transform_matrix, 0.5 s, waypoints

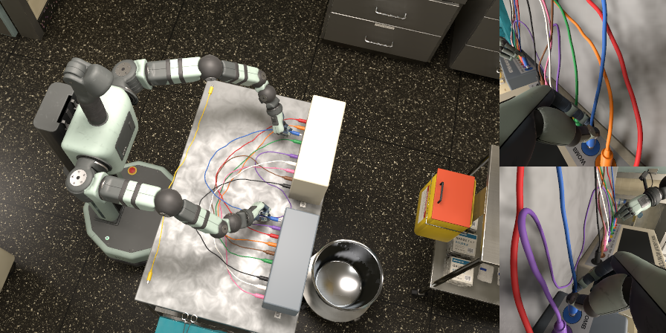R 679 -75 52, 71 0 -71, 0 100 0, 0, tips 13 31 104, 13 47 106, 6 37 58, -8 35 52. L 677 302 50, 71 19 -68, -1 97 26, 0, tips 12 -31 106, 14 -46 106, 5 -37 59, -8 -35 51. Base. Camera 720 -692 2026, -7 37 -92, 97 25 2
right matrix: -0.708 -0.005 0.706 0.679 -0.005 1.000 0.001 -0.075 -0.706 -0.003 -0.708 0.052; gripper: 0.000; thumb: 0.013 0.031 0.104; index: 0.013 0.047 0.106; middle: 0.006 0.037 0.058; ring: -0.008 0.035 0.052
left matrix: -0.709 -0.008 0.706 0.677 0.177 0.966 0.189 0.302 -0.683 0.258 -0.683 0.050; gripper: 0.000; thumb: 0.012 -0.031 0.106; index: 0.014 -0.046 0.106; middle: 0.005 -0.037 0.059; ring: -0.008 -0.035 0.051
base: 0.000 0.000 0.000

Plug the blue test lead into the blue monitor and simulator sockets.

right matrix: -0.697 -0.022 0.717 0.692 -0.019 1.000 0.013 -0.075 -0.717 -0.004 -0.697 0.051; thumb: 0.014 0.035 0.103; index: 0.015 0.043 0.104; middle: 0.005 0.037 0.059
left matrix: -0.706 -0.042 0.707 0.691 0.153 0.966 0.210 0.298 -0.692 0.256 -0.675 0.050; thumb: 0.013 -0.039 0.103; index: 0.014 -0.038 0.104
